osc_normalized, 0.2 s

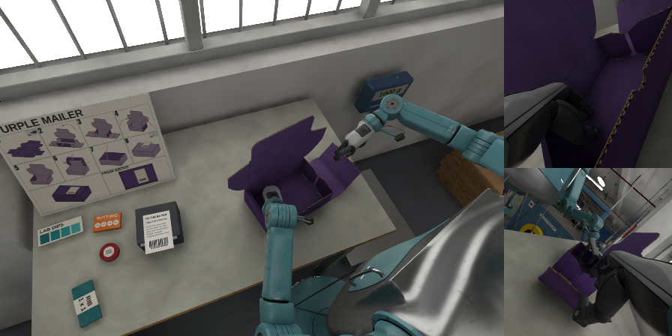R 429 -220 85, 2 39 -92, 3 92 39, 26, tips 15 19 106, 16 77 108, 6 44 74. L 444 58 18, 2 -1 -100, -89 46 -3, 23, tips 15 -28 124, 21 -66 126, 4 -66 125. Base. Camera 194 361 881, 40 -34 -85, -58 -81 5

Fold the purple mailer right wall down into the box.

[0.002, 0.179, 0.171, -0.046, 0.003, 0.001, 0.45, 0.003, -0.006, 0.001, 0.000, 0.000, 0.000, 0.000, 0.000, 0.000, 0.000, 0.000, 0.000, 0.000, 0.000, 0.000, 0.82, 0.006, 0.003, -0.002, 0.000, 0.000, 0.000, 0.000, 0.000, 0.000, 0.000, 0.000, 0.000]
